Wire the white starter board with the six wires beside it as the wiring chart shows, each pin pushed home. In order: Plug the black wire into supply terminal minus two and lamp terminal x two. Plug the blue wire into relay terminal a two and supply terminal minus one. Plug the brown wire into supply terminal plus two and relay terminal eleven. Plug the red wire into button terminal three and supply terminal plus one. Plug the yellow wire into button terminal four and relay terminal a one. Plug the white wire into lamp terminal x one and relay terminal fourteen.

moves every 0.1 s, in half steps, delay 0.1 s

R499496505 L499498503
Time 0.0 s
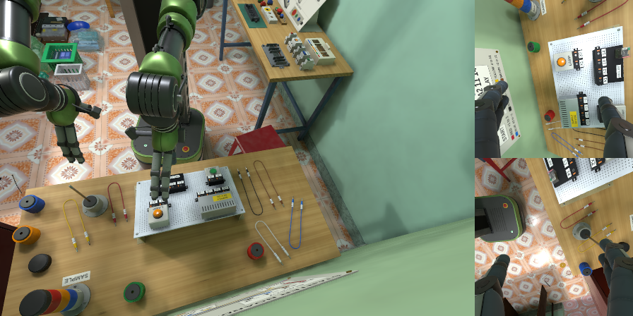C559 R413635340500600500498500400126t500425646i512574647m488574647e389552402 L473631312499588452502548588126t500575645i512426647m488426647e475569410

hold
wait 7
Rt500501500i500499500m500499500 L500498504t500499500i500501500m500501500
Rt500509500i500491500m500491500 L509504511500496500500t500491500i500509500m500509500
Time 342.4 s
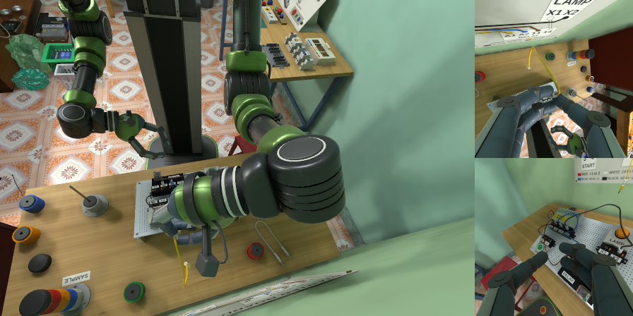C559 R462651343582545465456513411016t500483645i512516647m488516646e396615431 L488595270461591487408461505000t500506645i512491646m488499643e517593351

hold
hold
hold
hold
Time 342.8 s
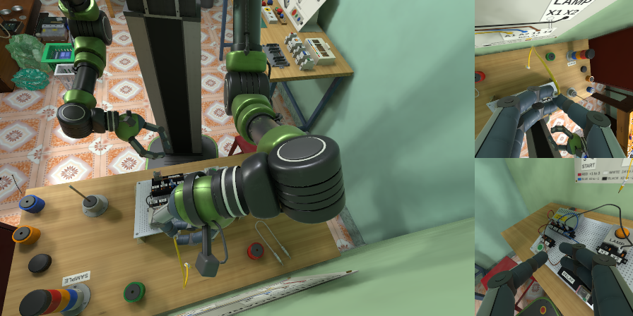C559 R462651343582545465456513411016t500483645i512516647m488516646e396615431 L488595270461591487408461505000t500506645i512491645m488499643e517593351

hold
hold
hold
hold
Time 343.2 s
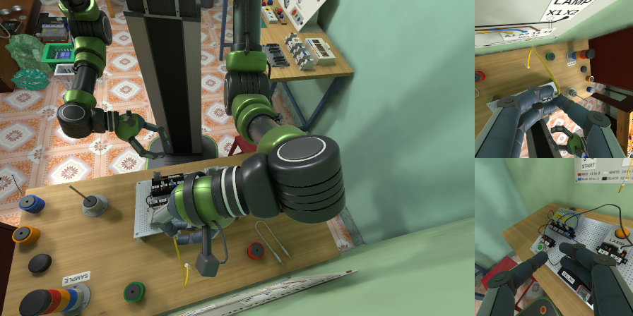C559 R462651343582545465456513411016t500483645i512516647m488516646e396615431 L488595270461591487408461505000t500506645i512491645m488499643e517593351

hold
L504494507
L508488514499498503500
L515480526500496504500
R500498500 L523470540500492507500
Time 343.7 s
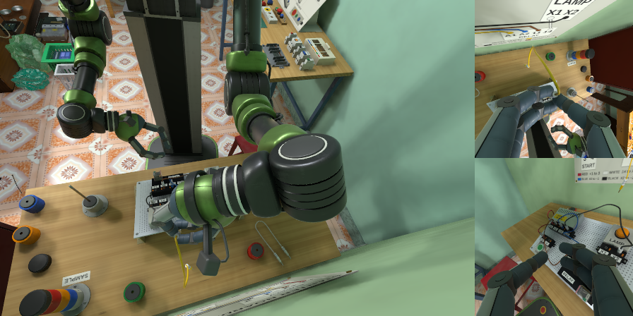C559 R462651343582545465456513411016t500483645i512516647m488516646e396615431 L488595271460591487408461505000t500506645i512491645m488499643e518594352

R507496492497498499500 L532458555502490511500
R513490479495498499500 L539450570501488513500
R528482456492494498500 L544444588500486516500
R538472434491492496500 L550444601500484516500
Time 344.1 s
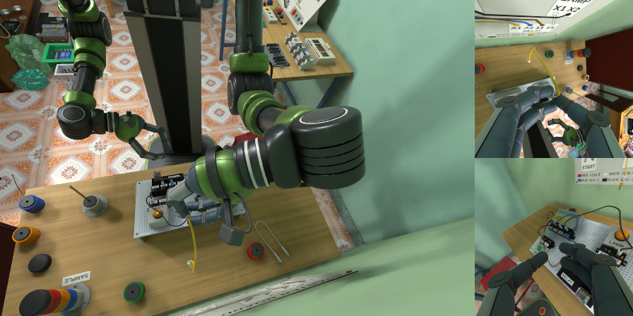C559 R463651342583544465456512411016t500483645i512516647m488516646e396615430 L493589278456589485410456500000t500506645i512491645m488499643e521597356

R551464412488490495500 L553454610501484518500
R556458405485490495500 L553468610503484517500
R557458407485492495500 L547482605502486515500
R552460414485492495500 L543488593503488512500
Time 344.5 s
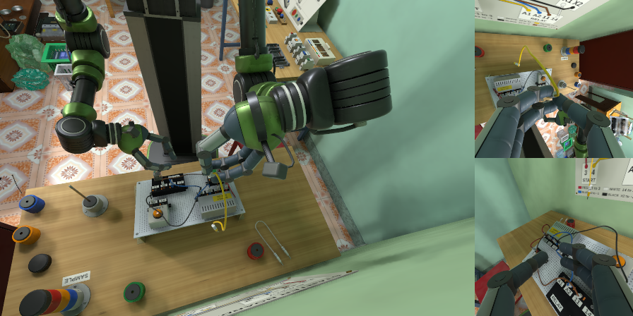C559 R470646329585540467461507408016t500483645i512516647m488516646e398618416 L502581295450584481415448491000t500506645i512491645m488499643e526603366

R544466428488494495500 L534492578503490510500
R534472443491494496500 L527494563502492508500
R524480458494496497500 L517496545
R516484472 L512496532500498504500
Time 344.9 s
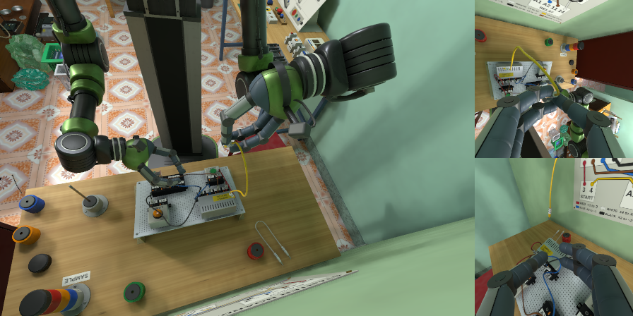C559 R478640316588536468465502406016t500483645i512516647m488516646e401619401 L508579308446581478420442485000t500506645i512491645m488499643e528608375

R508490486497498499500 L506498518501498502500
hold
hold
hold
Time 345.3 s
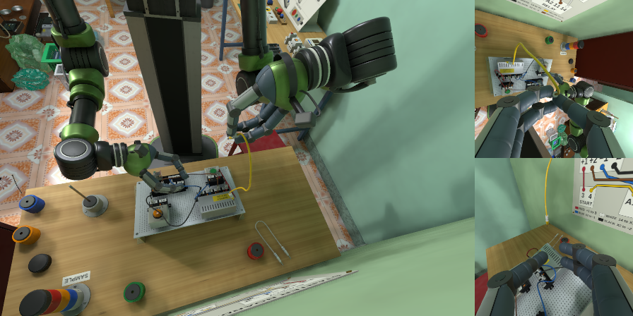C559 R480638312589534469467500406016t500483645i512516647m488516646e402618396 L510579312445580477421441484000t500506645i512491645m488499643e529609378

hold
R504500502503506498500
R511500503510510497500
R522500506518518494500
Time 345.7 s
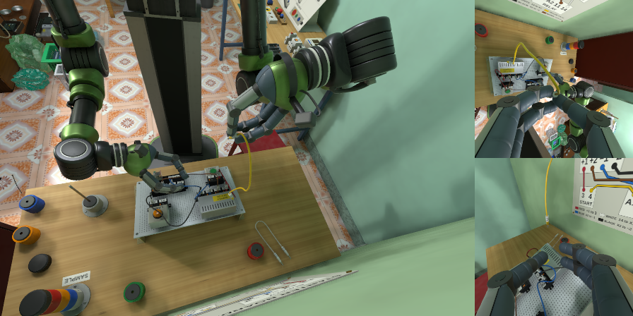C559 R480638312588534468466500406016t500483645i512516647m488516646e402618397 L510579312445580478421441484000t500506645i512491645m488499643e529609378

R531498505524526493500
R536498507528530493500
R539498507530534492500
R540498509532534491500
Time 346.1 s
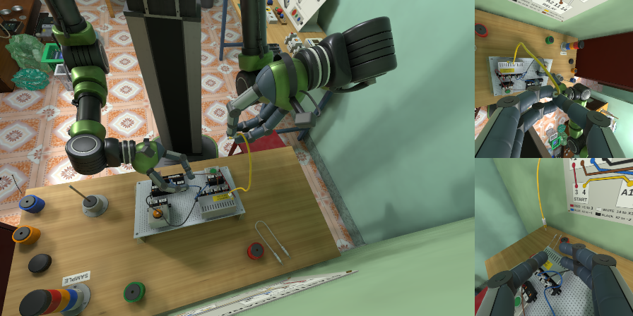C559 R485638312585536461455512412016t500483645i512516647m488516646e402619400 L510579312445580478421441484000t500506645i512491645m488499643e529609378

R540500509531534489500
R539498507531534489500
R541498506531534489500
R541498506532534491500
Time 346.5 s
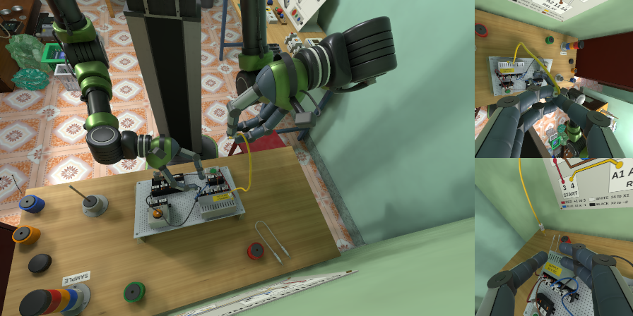C559 R491638313579539452440530426016t500483645i512516647m488516646e400619405 L510579312445580478421441484000t500506645i512491645m488499643e529609378

R542498508531534489500
R541498506531532489500
R539498507531532489500
R541498506530532492500
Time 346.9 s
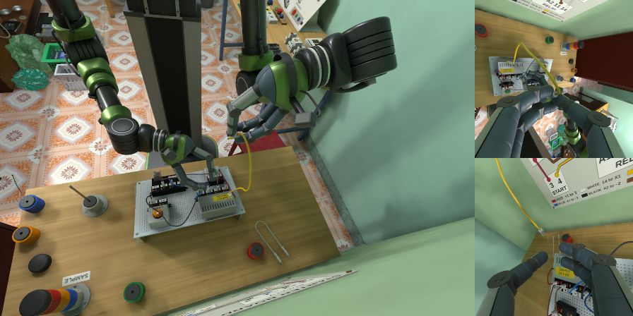C559 R498638313571544445430545445016t500483645i512516647m488516646e399619407 L510579312445580478421441484000t500506645i512491645m488499643e529609378

R540498505530532492500
R541498499527530491500
R542498489523528491500
R542500478518520494500
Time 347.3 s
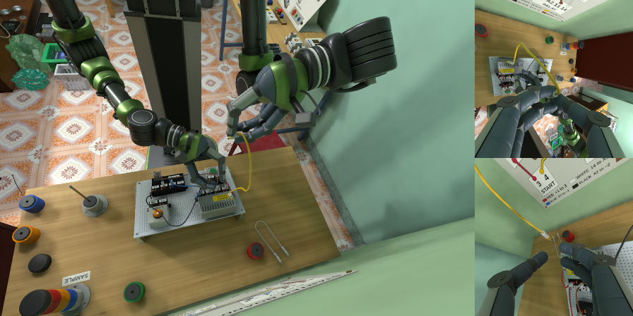C559 R505638313563551441424557468016t500483645i512516647m488516646e399619406 L510579312445580478421441484000t500506645i512491645m488499643e529609378

R540502470511512496500
R530502468506506499500
R521502476
R511500487500502500500 L498498504
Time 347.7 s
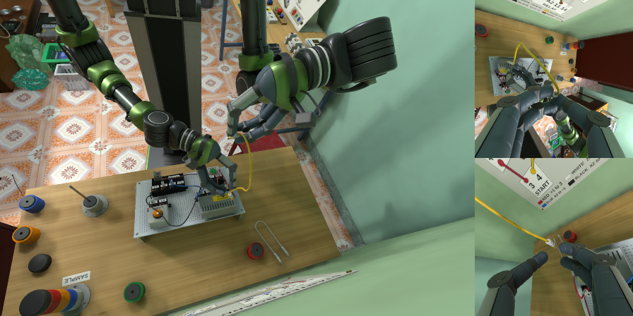C559 R512639309559554440424561480016t500483645i512516647m488516646e405619400 L510579312445580478421441484000t500506645i512491645m488499643e529609378

hold
hold
hold
hold
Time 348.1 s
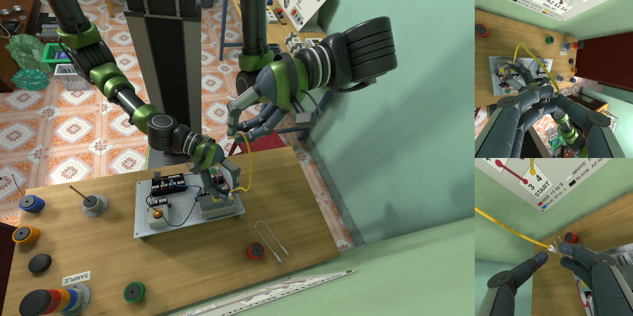C559 R513639307558554439423561480016t500483645i512516647m488516646e406618399 L510579312445580478421441484000t500506645i512491645m488499643e529609378

hold
R498498501501500497500
R499498498501502497500
R501500497501504495500
R501498497501504495500
